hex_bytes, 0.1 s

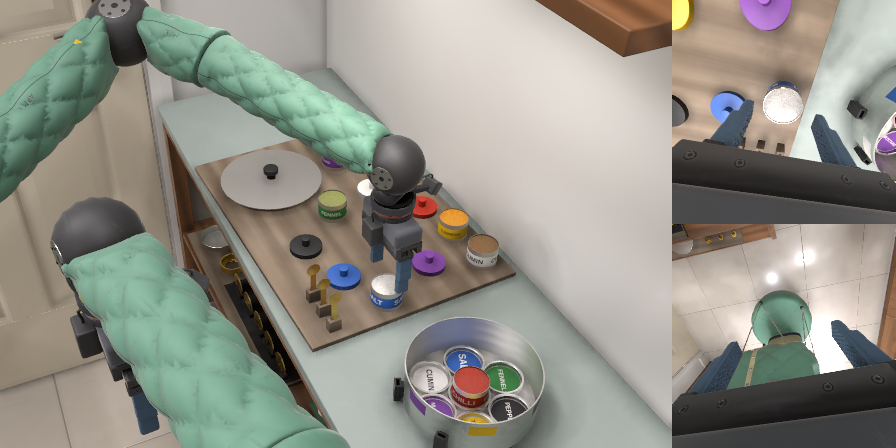R -224 714 586, 0 100 0, 45 0 -89, 110. L 92 892 969, 0 100 0, 44 0 -90, 72. Base. Camera 975, 0 63 77, 100 -1 0

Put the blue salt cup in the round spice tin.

8027FB800800800800000805807880800800800591800800800
